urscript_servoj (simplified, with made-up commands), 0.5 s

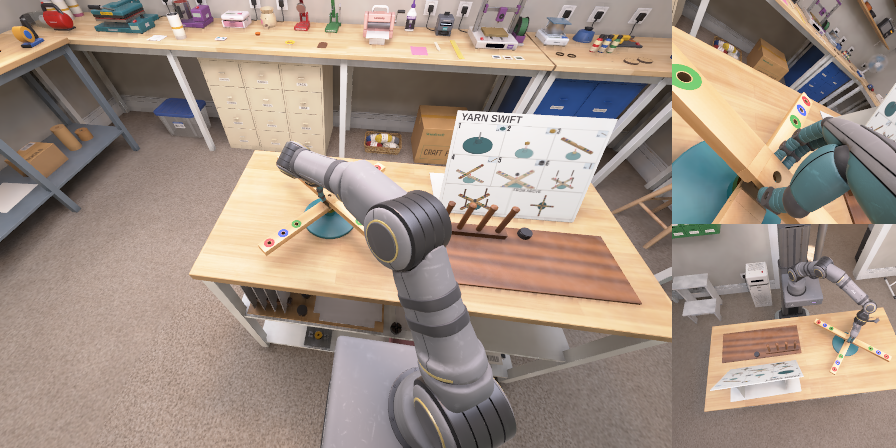R joints -30 42 15 71 -50 69 99, 535 262 104, 0 0 -100, 78 -63 0, 29, tips 13 19 104, 19 60 105, 6 60 105. Torso joints 518. Base. Head 8 52. Camera 14 170 643, 61 8 -79, 14 -99 0
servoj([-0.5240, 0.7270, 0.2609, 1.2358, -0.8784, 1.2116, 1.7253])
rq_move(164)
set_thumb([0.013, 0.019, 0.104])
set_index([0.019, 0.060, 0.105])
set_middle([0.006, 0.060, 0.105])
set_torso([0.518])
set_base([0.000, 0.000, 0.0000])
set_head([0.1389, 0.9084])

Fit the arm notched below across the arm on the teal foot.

servoj([-0.5209, 0.7451, 0.2659, 1.2486, -0.8939, 1.1924, 1.7504])
rq_move(211)
set_thumb([0.015, 0.037, 0.099])
set_index([0.019, 0.050, 0.103])
set_middle([0.006, 0.052, 0.103])
set_base([0.000, 0.000, 0.0001])
